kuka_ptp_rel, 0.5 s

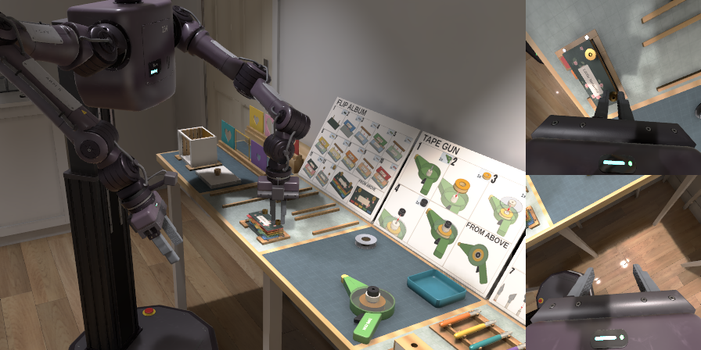R joints 27 110 -71 120 -15 1 -99, 372 -433 145, 47 17 -87, 35 -94 0, 71. L joints 60 -1 -77 52 -80 -32 62, 491 -42 49, 0 0 -100, 97 25 0, 15. Torso joints 819. Camera 899 -1435 771, -29 88 -38, 95 31 0

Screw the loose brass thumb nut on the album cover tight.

R: PTP_REL {A1 -0.04, A2 -0.12, A3 -0.06, A4 -0.08, A5 0.07, A6 -0.06, A7 -0.06}
L: PTP_REL {A1 6.25, A2 0.00, A3 -12.61, A4 1.77, A5 4.26, A6 11.91, A7 -57.18}
L: GRIP(12.2)
SET_torso({t1 0.8})
